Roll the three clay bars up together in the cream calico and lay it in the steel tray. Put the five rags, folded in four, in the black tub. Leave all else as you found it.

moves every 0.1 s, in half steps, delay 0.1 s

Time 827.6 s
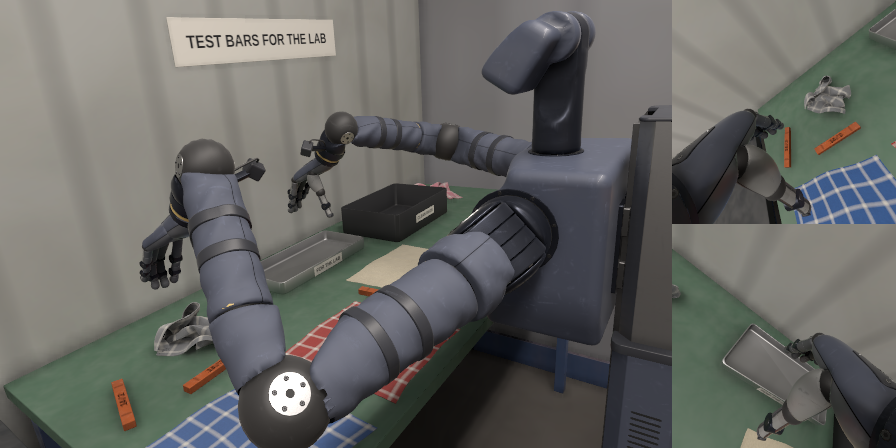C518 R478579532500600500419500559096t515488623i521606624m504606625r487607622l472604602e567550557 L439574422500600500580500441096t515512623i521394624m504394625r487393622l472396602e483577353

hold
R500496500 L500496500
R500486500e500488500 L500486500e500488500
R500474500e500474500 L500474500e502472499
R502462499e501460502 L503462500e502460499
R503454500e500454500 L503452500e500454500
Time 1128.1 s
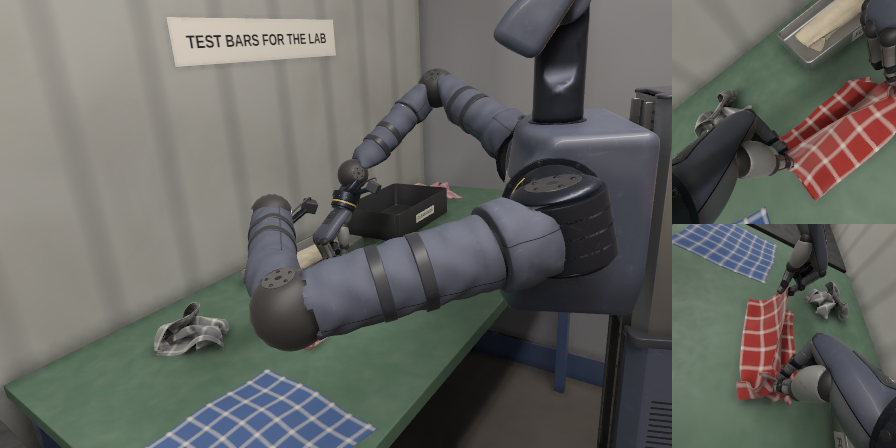C518 R495608509516598493418509443000t515541626i516556627m506545563r490543556l478542551e563516563 L467608471527596497570478432000t513458626i516445627m506455563r490457556l478458551e483563376

R497448502503476510500e527504512 L497450502509500508500
R495448504503474510500 L495448504509500508500
R494448505503472510500 L495446506509500508500
R494448505500472510500 L495446506508500507500
R494448505499472508500 L494448505506500505500
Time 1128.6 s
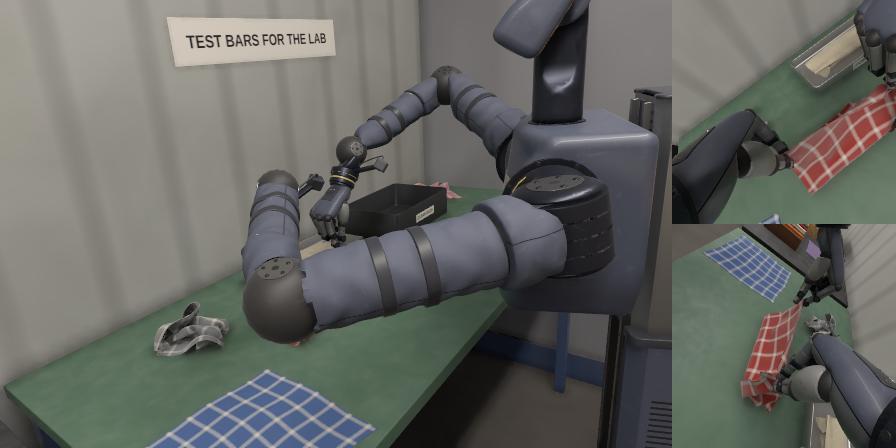C518 R494594510506600500433504426000t515541626i516556627m506545563r490543556l478542551e570516566 L466594472518598506571491431000t514458626i516445626m506455563r490457556l478458551e483558372

R490448507499472506500 L492450506506500505500
R489450506501474504500 L490450507508500507500
R489452506500474503500 L490454507506500508500
R489454506500472500500 L490454507506500508500
R489454508500472500500 L490452507506500505500
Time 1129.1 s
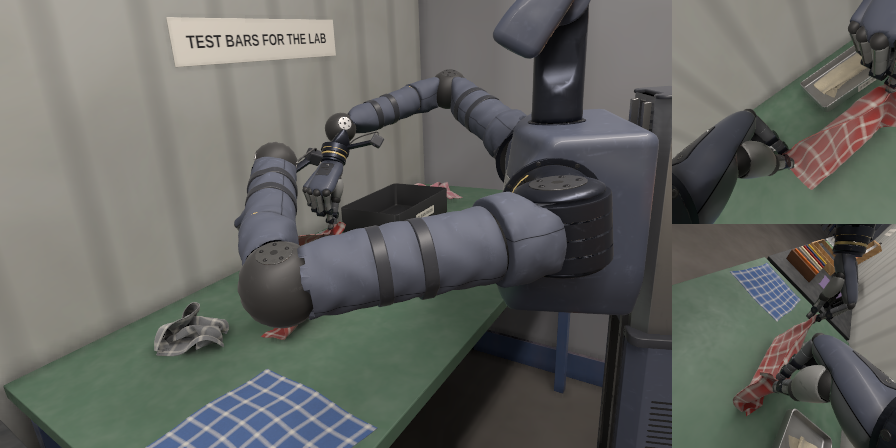C518 R491580512500600500454500411000t515541626i516556627m506545563r490543556l478542551e570518567 L464580474512599512572499430000t514458626i516446626m506455563r490457556l478458551e482553373

R486454511500470500500 L489452508506500505500
R484454512500468500500 L487452510508500507500
R484454509500468500500 L486454511506500508500
R484454509500470500500e483494488 L486456511505500506500e499476508
R486458511502474499500e467490480 L487460510506500505500e499476508
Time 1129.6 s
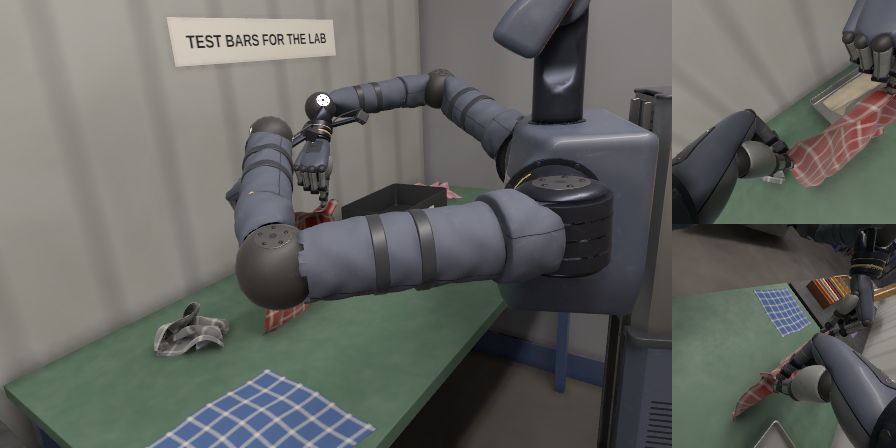C518 R487568514500600500481500402000t515541626i516556627m506545563r490543556l478542551e563517564 L460568477506598518571508430000t514458626i516446626m506455563r490457556l478458551e482549374

R486464511500476497500 L489464508506500505500
R488472507499480498500 L490470507
R491480504500484500500 L492478506502500503500
R497488502 L496488505
hold
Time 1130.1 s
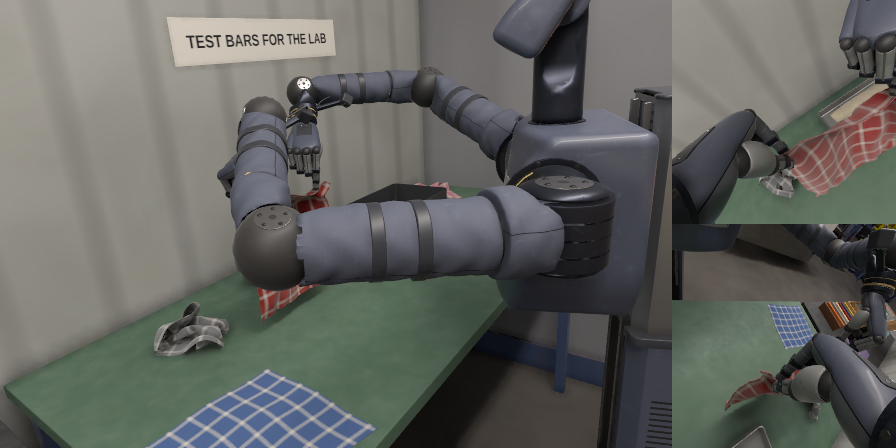C518 R484559517500600500502500400000t515541626i516556627m506545563r490543556l478542551e556515559 L457559479503598522571513431000t514458626i516446626m506455563r490457556l478458551e482544376

hold
R500500500
hold
hold
hold
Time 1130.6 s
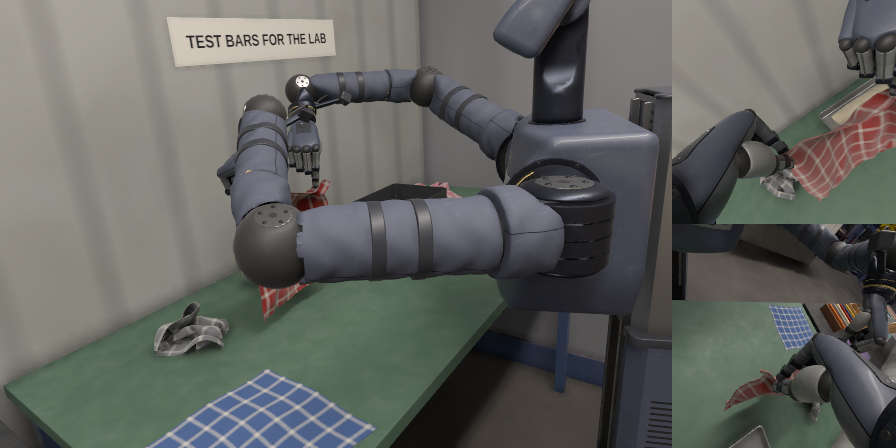C518 R484558517500600500503500400000t515541626i516556627m506545563r490543556l478542551e555515559 L457558479502598522571514431000t514458626i516446626m506455563r490457556l478458551e482544377

hold
hold
hold
hold
hold
